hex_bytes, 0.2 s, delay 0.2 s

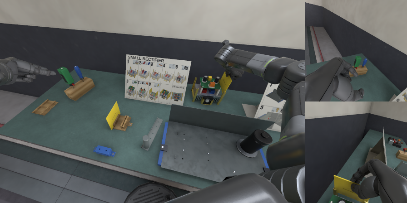R 473 425 622, 12 90 42, 98 -6 -17, 0, tips 15 40 124, 23 52 125, 7 52 125, -10 43 56, -22 42 51. L -390 246 384, 37 64 67, 87 0 -49, 21, tips 15 -22 124, 15 -73 126, 6 -44 74, -10 -41 66, -22 -39 60. Base. Head -16 47. Camera 628, 0 73 68, 100 0 0

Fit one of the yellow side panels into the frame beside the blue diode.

76E7F592F8267F7808FFF80D8018008008008007F97F27FE800800800800800800800800800800800800C87800800800800800800800800800800800800800800800800800800800800
